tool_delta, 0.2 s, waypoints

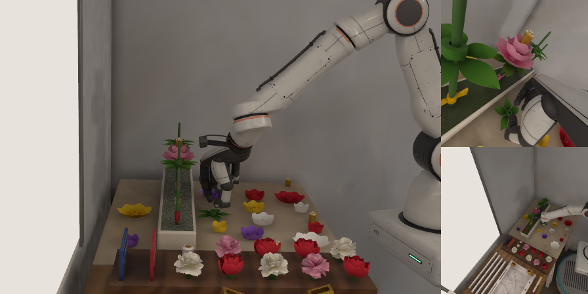R 10 524 1477, 0 100 0, -41 0 91, 13, tips 24 42 155, 25 91 157, 9 61 105, -14 57 93, -30 56 85. Base. Camera 553, 1 24 97, 100 -5 0

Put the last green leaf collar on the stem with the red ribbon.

R500500502500500500499t500500500i500500500m500500500r500500500l500500499 B499500500
